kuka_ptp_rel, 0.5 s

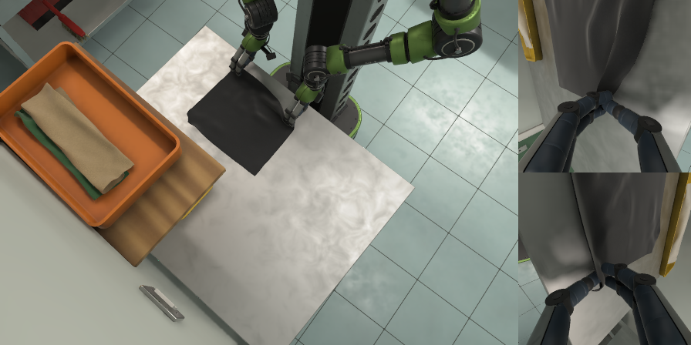R joints -64 -31 96 -2 -69 67, 229 -119 849, 64 -8 -76, 77 1 64, 0, tips 0 -11 146, 12 4 146, -12 6 148. L joints -52 -31 96 -1 -66 50, 251 120 848, 64 -1 -77, -76 5 -64, 0, tips 0 5 144, 12 2 145, -12 -4 147. Torso joints 843. Base. Camera 726 415 2141, -21 -19 -96, -66 75 0

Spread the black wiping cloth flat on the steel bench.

R: PTP_REL {A1 -5.10, A2 -0.53, A3 0.39, A4 0.38, A5 -0.01, A6 4.95}
L: PTP_REL {A1 -4.14, A2 -1.05, A3 0.42, A4 0.10, A5 0.55, A6 4.11}
L: GRIP(0.5)
